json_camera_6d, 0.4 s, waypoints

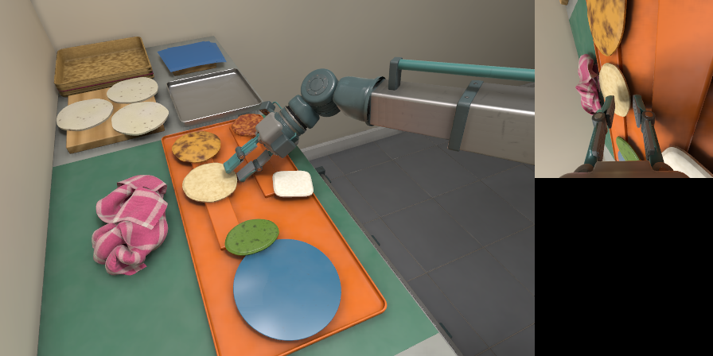R -61 -18 674, -74 62 27, 60 41 69, 30. Camera 498, -2 -71 -71
{"arm": {"position": [-0.061, -0.018, 0.674], "rotation": [-0.317, -0.668, 0.673, 0.597, 0.411, 0.689], "gripper": 0.030}}

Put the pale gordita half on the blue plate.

{"arm": {"position": [-0.069, -0.012, 0.676], "rotation": [-0.317, -0.666, 0.675, 0.602, 0.408, 0.686], "gripper": 0.030}}
